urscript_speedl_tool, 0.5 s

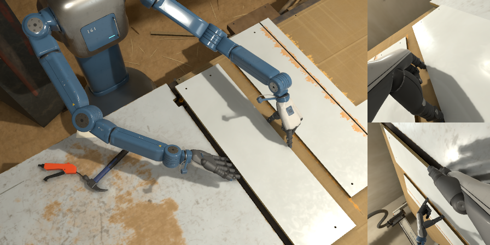R 149 1615 675, 89 -35 29, 43 85 -30, 43, tips 79 147 105, 38 206 133, 6 218 144, -23 204 141, -56 174 121. L 393 1733 831, -11 99 -6, -55 -1 83, 97, tips 17 12 175, 22 -150 176, 9 -62 106, -14 -57 94, -30 -55 85. Camera 1768, -4 89 46, 100 5 0

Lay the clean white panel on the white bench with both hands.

speedl(in_tool([0.000, 0.000, 0.000, 0.00, 0.00, 0.00]), a=5) # right
rq_move(169) # right
set_thumb([0.000, 0.000, 0.000]) # right
set_index([0.000, -0.001, 0.006]) # right
set_middle([0.001, 0.003, -0.004]) # right
set_ring([-0.003, -0.009, 0.015]) # right
set_little([0.001, 0.001, 0.002]) # right
speedl(in_tool([0.000, 0.000, 0.000, 0.00, 0.00, 0.00]), a=5) # left
rq_move(86) # left
set_thumb([0.002, -0.005, 0.003]) # left
set_index([-0.001, 0.003, 0.000]) # left
set_middle([0.000, 0.000, 0.000]) # left
set_ring([0.000, 0.000, 0.000]) # left
set_little([0.000, 0.000, 0.000]) # left
